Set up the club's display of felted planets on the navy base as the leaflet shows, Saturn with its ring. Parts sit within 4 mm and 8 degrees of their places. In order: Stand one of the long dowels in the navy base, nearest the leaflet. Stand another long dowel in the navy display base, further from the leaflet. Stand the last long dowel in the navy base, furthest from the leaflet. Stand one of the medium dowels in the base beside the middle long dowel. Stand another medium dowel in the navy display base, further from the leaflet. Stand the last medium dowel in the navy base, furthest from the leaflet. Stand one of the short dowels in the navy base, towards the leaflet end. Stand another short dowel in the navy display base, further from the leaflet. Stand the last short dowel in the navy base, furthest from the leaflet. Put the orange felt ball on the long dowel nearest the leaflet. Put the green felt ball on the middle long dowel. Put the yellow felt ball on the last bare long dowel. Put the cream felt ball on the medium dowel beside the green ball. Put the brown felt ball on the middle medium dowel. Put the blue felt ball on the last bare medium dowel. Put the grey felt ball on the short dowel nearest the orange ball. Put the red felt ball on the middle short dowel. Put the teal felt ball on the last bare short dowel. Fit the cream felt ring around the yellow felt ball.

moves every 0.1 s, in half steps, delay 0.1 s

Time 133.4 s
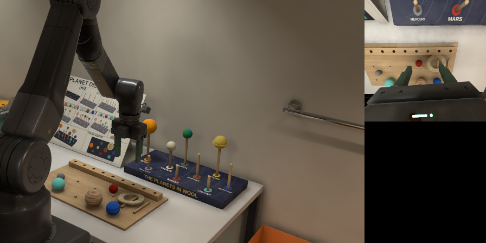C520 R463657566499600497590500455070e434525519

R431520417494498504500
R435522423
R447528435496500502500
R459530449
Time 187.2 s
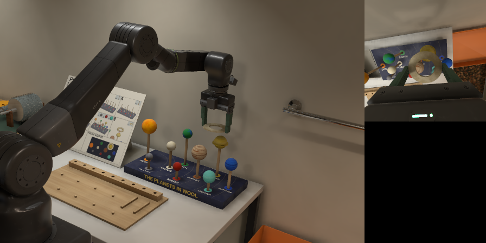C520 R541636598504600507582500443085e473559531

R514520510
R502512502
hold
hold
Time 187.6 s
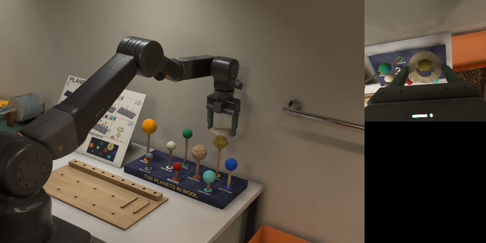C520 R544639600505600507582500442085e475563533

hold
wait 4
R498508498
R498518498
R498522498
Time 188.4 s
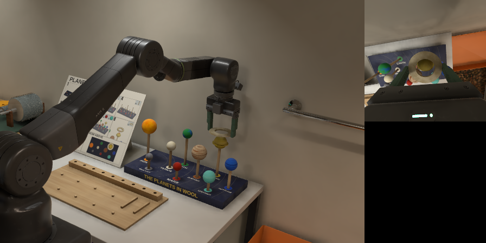C520 R544640600505600507582500443085e475563533

R498522498
R498530498
R498534498
R498524498
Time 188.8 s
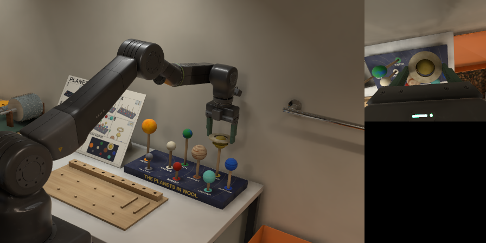C520 R544647600505600507582500443085e475565534

R498510500
hold
R498500498
hold
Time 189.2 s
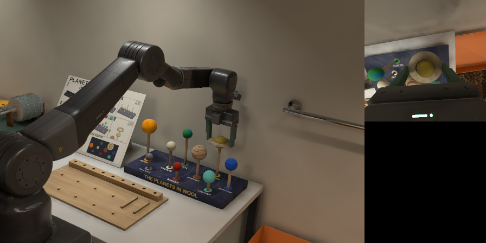C520 R544649600505600507582500443085e476566534

hold
R498498498500500500515
hold
hold
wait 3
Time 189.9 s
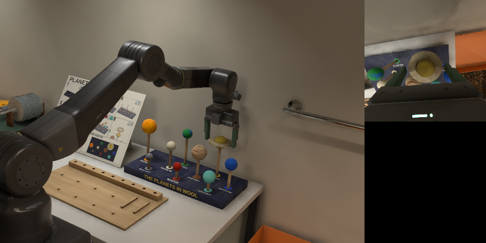C520 R544649600505600507582500443100e476566534

hold
R498488498
R498476498
R498458500
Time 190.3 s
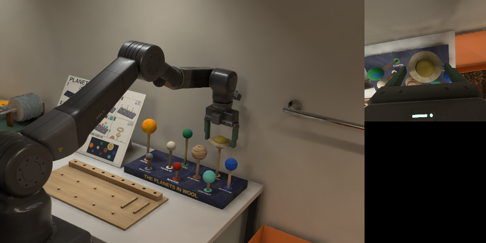C520 R544649600505600507582500443100e476566534

R498446498500500500510
R492430492
R486420484
R480416478
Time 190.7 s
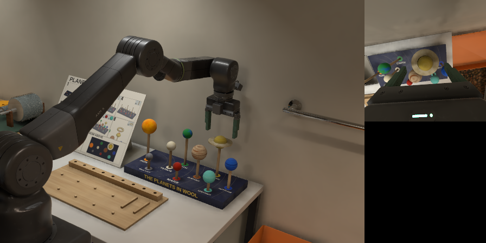C520 R543638600505600507582500443100e474561532

R476424474
R478438474
R482452478
R486474484
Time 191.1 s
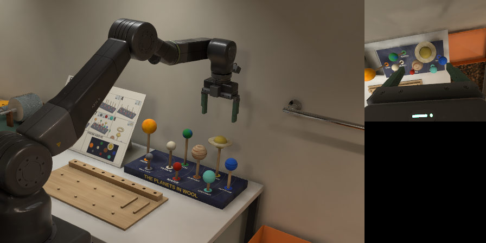C520 R539622595505600507582500443110e470549527

R490492488
R494500494
hold
R498498498
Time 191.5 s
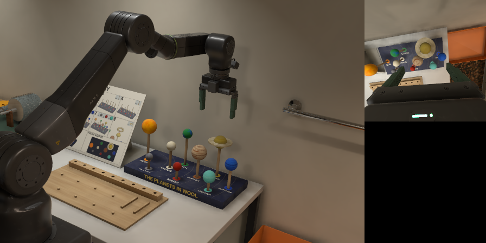C520 R537619592505600507582500443110e468546525

hold
hold
hold
hold
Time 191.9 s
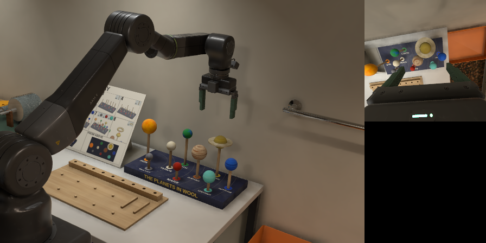C520 R537619592505600507582500443110e468546525

hold
hold
hold
hold
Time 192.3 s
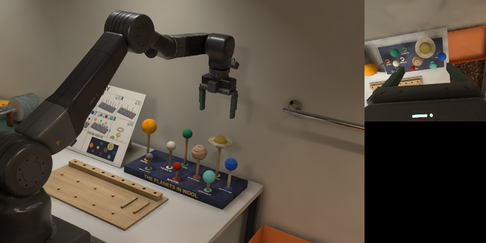C520 R537619592505600507582500443110e468546525

done
